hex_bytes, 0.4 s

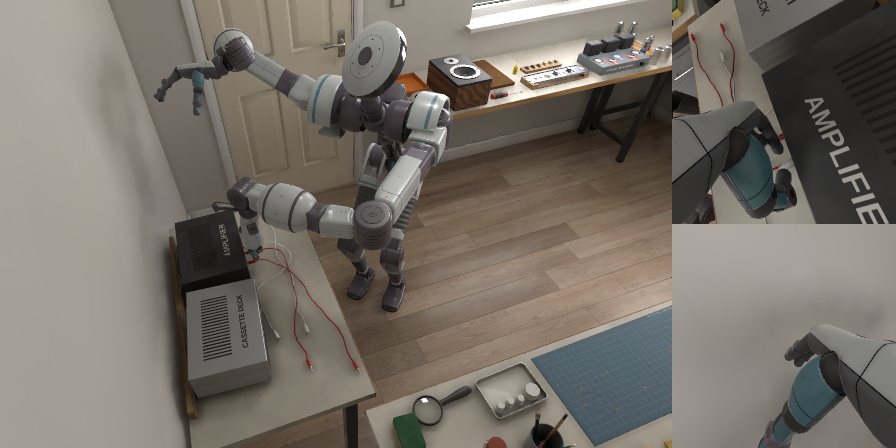R -536 724 1313, -42 65 -63, -89 -19 40, 119, tips 21 -14 152, 30 130 154, 6 130 155. L -355 1199 1122, -21 87 45, -40 -50 77, 14, tips 23 -34 133, 26 -82 135, 9 -56 87. Base. Camera 1277, -3 70 71, 100 4 0

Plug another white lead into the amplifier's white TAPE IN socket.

80080080080080080000080080080080080080080080080072B86566C87C7919D2E568008008008008008007FE80C828800800800
